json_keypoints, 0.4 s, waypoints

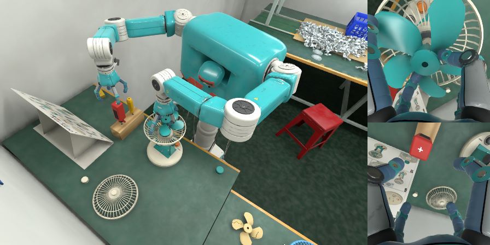R 496 -204 318, 1 0 -100, 14 99 0, 89, tips 0 -51 123, 52 0 123, 0 51 123, -51 0 123. L 388 11 265, 0 1 -100, -18 98 1, 35, tips 0 25 123, 83 0 118, 0 -23 123, -84 0 118. Base. Camera 711 416 901, -47 -42 -78, -74 67 8
{"right": {"points": [495.1, -204.0, 438.4, 488.2, -258.0, 318.4, 503.4, -149.9, 318.5], "thumb": [0.0, -51.3, 123.0], "index": [51.6, 0.0, 123.0], "middle": [0.0, 51.2, 122.8], "ring": [-51.3, 0.0, 122.9]}, "left": {"points": [387.9, 10.7, 384.7, 383.0, 38.5, 264.9, 392.8, -15.5, 264.6], "thumb": [0.0, 25.4, 122.9], "index": [82.7, 0.0, 118.0], "middle": [0.0, -22.9, 122.8], "ring": [-84.0, 0.0, 117.8]}, "base": [0.0, 0.0, 0.000]}

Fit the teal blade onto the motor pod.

{"right": {"points": [495.5, -203.9, 438.2, 488.5, -258.2, 318.1, 503.8, -149.5, 318.2], "thumb": [0.0, -51.6, 123.0], "index": [52.1, 0.0, 122.9], "middle": [0.0, 51.7, 122.6], "ring": [-52.2, 0.0, 122.8]}, "left": {"points": [401.1, 11.7, 366.6, 388.9, 31.2, 247.1, 396.0, -8.0, 246.6], "thumb": [0.0, 21.4, 121.7], "index": [82.8, 0.0, 117.8], "middle": [0.0, -18.3, 121.5], "ring": [-83.5, 0.0, 118.0]}}
